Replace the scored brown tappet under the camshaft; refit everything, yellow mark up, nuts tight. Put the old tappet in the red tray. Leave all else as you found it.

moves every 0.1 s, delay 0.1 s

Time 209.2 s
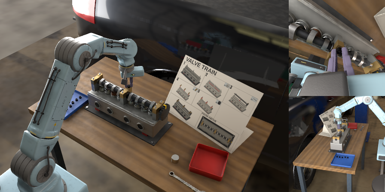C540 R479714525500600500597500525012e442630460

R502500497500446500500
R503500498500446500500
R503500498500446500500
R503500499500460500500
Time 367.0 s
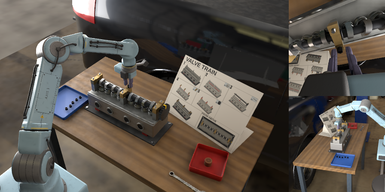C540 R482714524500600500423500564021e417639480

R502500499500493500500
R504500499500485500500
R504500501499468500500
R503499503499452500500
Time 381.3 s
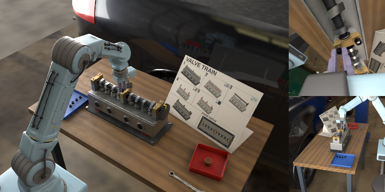C540 R472713514500600500577500564012e442623449

hold
hold
R499502501500523500500
R499502502500546500500
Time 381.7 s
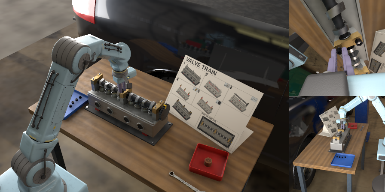C540 R472713515500600500585500553012e442623449

R499502503500554500500
R500502503500555500500
R500502503500555500500
R501501503500555500500
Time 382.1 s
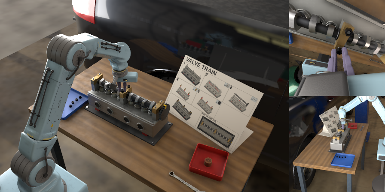C540 R472713516500600500599500485012e438623452

R501501503500555500500
R501501502500556500500
R502501502500555500500
R502501502500554500500
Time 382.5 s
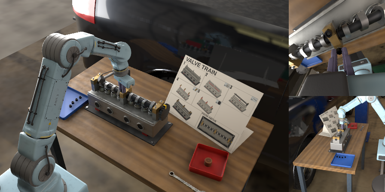C540 R473714517500600500548500412012e432624457

R502501501500556500500
R502501500501555500500
R502501500501555500500
R502501500500554500500
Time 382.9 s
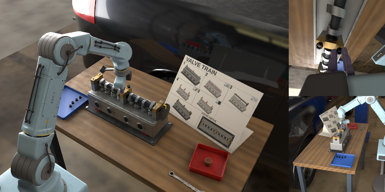C540 R474714517500600500467500405012e427625461

R502501499500555500500
R502501499501555500500e490503507
R501501498501554500500
R501501498501554500500
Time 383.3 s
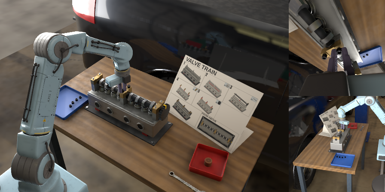C540 R475714516500600500409500460012e422626465

R500501498500555500500
R500501498500554500500
R499501498501555499500
R499501498501551499500
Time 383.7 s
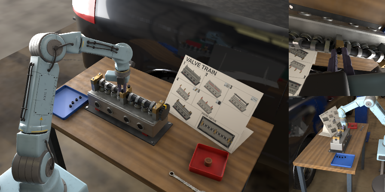C540 R475714515500600500408500540012e416629470

R499501499500532500500
hold
hold
hold
